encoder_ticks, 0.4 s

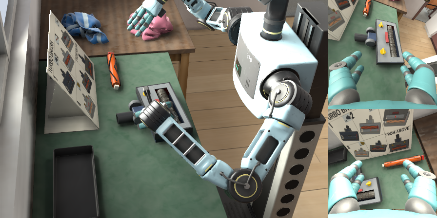R joints 1 61 34 135 -106 95 -48, 434 -349 1054, 66 12 -74, -12 -95 -27, 87, tips 19 -51 131, 19 52 131, -19 52 131, -19 -52 131. L joints 40 36 -31 108 -83 89 -118, 422 53 957, -15 -75 -64, -96 -3 27, 87, tips 19 51 131, 19 -52 131, -19 -52 131, -19 52 131. Torso joints 632. Base. Camera 635 1158 1905, -16 -76 -63, -98 18 4
2063,2745,2437,3585,843,3127,1505,87,19,-51,131,19,52,131,-19,52,131,-19,-52,131,2505,2457,1693,3282,1106,3056,707,87,19,51,131,19,-52,131,-19,-52,131,-19,52,131,632,0,0,2048

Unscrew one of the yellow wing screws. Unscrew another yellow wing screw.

2290,2755,2034,3505,769,2991,1966,53,19,-32,131,19,35,131,-19,35,131,-19,-35,131,2748,2308,1383,3285,865,3212,941,54,19,33,131,19,-35,131,-19,-35,131,-19,35,131,632,0,0,2048
